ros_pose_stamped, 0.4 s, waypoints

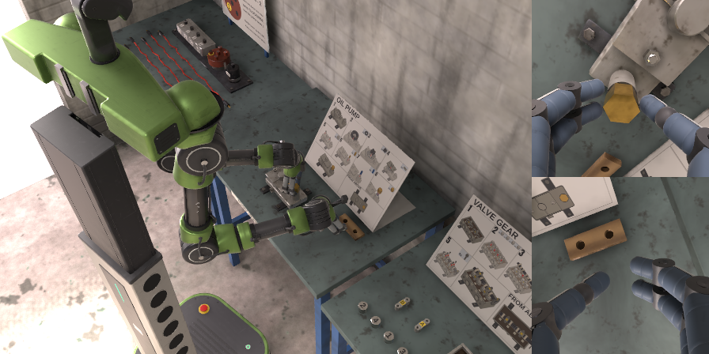R 447 -353 987, 44 -16 -88, -48 -87 -8, 18, tips 0 -18 145, 12 17 147, -12 17 146. L 500 -119 944, -2 0 -100, 96 29 -2, 32, tips 0 26 145, 12 -22 146, -12 -23 147. Base. Camera -474 -1051 2517, 45 49 -75, 68 -73 -8
right_pose: {position: {x: 0.4471, y: -0.3527, z: 0.9874}, orientation: {x: 0.937, y: -0.253, z: 0.241, w: 0.021}}
right_gripper: {position: 0.0180}
right_thumb: {thumb_x: 0.0000, thumb_y: -0.0180, thumb_z: 0.1449}
right_index: {index_x: 0.0115, index_y: 0.0170, index_z: 0.1466}
right_middle: {middle_x: -0.0115, middle_y: 0.0172, middle_z: 0.1464}
left_pose: {position: {x: 0.5000, y: -0.1186, z: 0.9440}, orientation: {x: -0.596, y: -0.803, z: 0.007, w: 0.006}}
left_gripper: {position: 0.0315}
left_thumb: {thumb_x: 0.0000, thumb_y: 0.0260, thumb_z: 0.1453}
left_index: {index_x: 0.0115, index_y: -0.0223, index_z: 0.1459}
left_middle: {middle_x: -0.0115, middle_y: -0.0229, middle_z: 0.1469}
base: {forward: 0.0000, left: 0.0000, turn_left: 0.000}

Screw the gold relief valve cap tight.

right_pose: {position: {x: 0.4472, y: -0.3528, z: 0.9874}, orientation: {x: 0.937, y: -0.253, z: 0.241, w: 0.022}}
right_gripper: {position: 0.0181}
right_index: {index_x: 0.0115, index_y: 0.0171, index_z: 0.1466}
right_middle: {middle_x: -0.0115, middle_y: 0.0173, middle_z: 0.1464}
left_pose: {position: {x: 0.5018, y: -0.1188, z: 0.9449}, orientation: {x: -0.102, y: -0.995, z: 0.004, w: -0.003}}
left_gripper: {position: 0.0350}
left_thumb: {thumb_x: 0.0000, thumb_y: 0.0265, thumb_z: 0.1454}
left_index: {index_x: 0.0115, index_y: -0.0252, index_z: 0.1469}
left_middle: {middle_x: -0.0115, middle_y: -0.0253, middle_z: 0.1468}
base: {forward: 0.0001, left: 0.0001, turn_left: 0.000}
